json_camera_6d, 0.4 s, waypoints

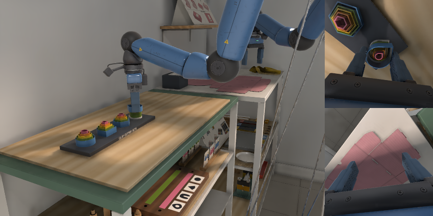R 462 -238 1438, 2 96 28, -89 15 -43, 94. L -96 -5 998, 3 96 28, -14 -27 95, 50. Base. Camera 335, -2 -96 -28
{"right": {"position": [0.462, -0.238, 1.438], "rotation": [0.454, 0.239, -0.858, -0.891, 0.145, -0.430], "gripper": 0.094}, "left": {"position": [-0.096, -0.005, 0.998], "rotation": [-0.990, 0.062, -0.126, -0.138, -0.271, 0.953], "gripper": 0.050}, "base": [0.000, 0.000, 0.000]}

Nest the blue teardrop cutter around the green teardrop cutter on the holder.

{"right": {"position": [0.462, -0.238, 1.438], "rotation": [0.454, 0.239, -0.858, -0.891, 0.145, -0.430], "gripper": 0.094}, "left": {"position": [-0.096, 0.016, 1.004], "rotation": [-0.990, 0.061, -0.127, -0.139, -0.273, 0.952], "gripper": 0.045}, "base": [0.000, 0.000, 0.000]}
